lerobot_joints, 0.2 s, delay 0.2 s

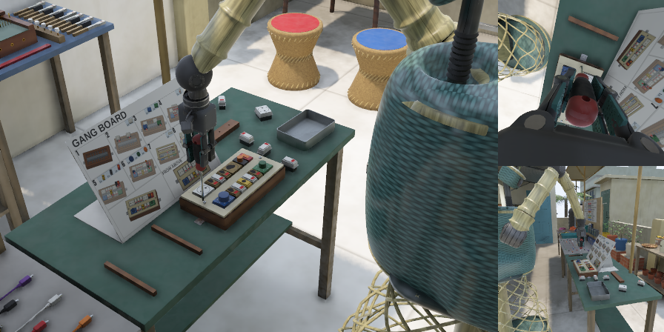R joints 147 -8 29 111 -15 -38 135, 622 74 1009, -1 0 -100, 100 -8 -1, 29. Torso joints 641. Base. Camera -111 1146 1905, 39 -71 -59, -88 -47 -2
{"j1.pos": 146.9, "j2.pos": -8.4, "j3.pos": 29.0, "j4.pos": 110.6, "j5.pos": -14.6, "j6.pos": -37.7, "j7.pos": 135.4, "grip.pos": 26, "t1.pos": 641.3, "forward.pos": 0.0, "left.pos": 0.0, "turn_left.pos": 0.0}

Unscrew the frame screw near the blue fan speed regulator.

{"j1.pos": 149.3, "j2.pos": -13.0, "j3.pos": 25.7, "j4.pos": 110.6, "j5.pos": -4.6, "j6.pos": -36.8, "j7.pos": 151.6, "grip.pos": 0, "t1.pos": 640.6, "forward.pos": 0.0, "left.pos": 0.0, "turn_left.pos": 0.0}
